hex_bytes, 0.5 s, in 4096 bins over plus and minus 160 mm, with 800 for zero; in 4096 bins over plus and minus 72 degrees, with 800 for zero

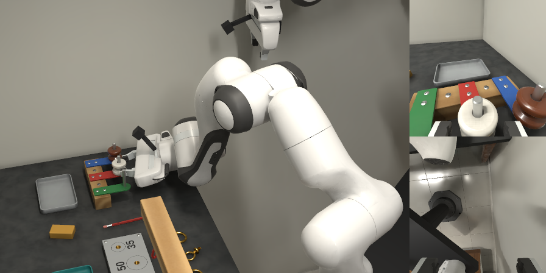R 151 795 1724, -2 100 -1, -19 1 98, 80. L -221 1086 1575, -97 24 -4, -4 0 100, 53. Camera 1153, 0 53 85, 100 0 0

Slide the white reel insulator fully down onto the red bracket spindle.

800800800800800800000A8B80757D800800800562
